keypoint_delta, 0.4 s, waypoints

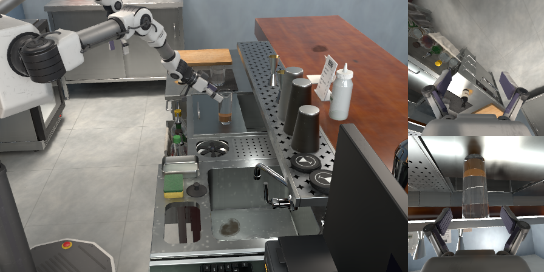R 45 726 1614, 76 62 17, -22 0 98, 96. L -414 616 1885, 0 100 0, -74 0 68, 96. Camera 1666, -1 50 87, 100 2 0

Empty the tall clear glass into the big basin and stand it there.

R529521506499502501497502500 L500500500
